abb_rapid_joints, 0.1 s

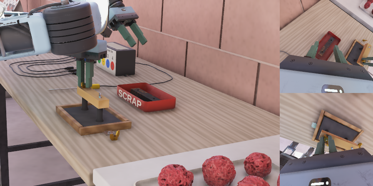R joints 133 15 -89 102 -79 91 32, 440 -1 94, 0 0 -100, 83 -56 0, 14. L joints 108 45 -53 104 -101 75 10, 609 163 184, 51 -49 -71, -69 -72 0, 50. Torso joints 350. Base. Camera 387 -1215 415, 16 95 -28, 99 -16 4
T_ROB_R: MoveAbsJ [132.6,14.6,-89.0,101.9,-78.5,91.4,31.7], vmax, fine, tool0;
T_ROB_R: g_MoveTo 13.8;
T_ROB_L: MoveAbsJ [108.5,44.7,-53.3,103.6,-101.1,74.8,10.4], vmax, fine, tool0;
T_ROB_L: g_MoveTo 50.3;
Set_torso [350.2];
Set_base [0.0,0.0,0.0];

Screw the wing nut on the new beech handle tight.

T_ROB_R: MoveAbsJ [134.3,14.5,-90.8,101.6,-77.3,89.9,57.1], vmax, fine, tool0;
T_ROB_R: g_MoveTo 0.4;
T_ROB_L: MoveAbsJ [108.5,44.7,-53.2,103.5,-101.1,74.9,10.4], vmax, fine, tool0;
Set_base [0.1,-0.1,0.0];
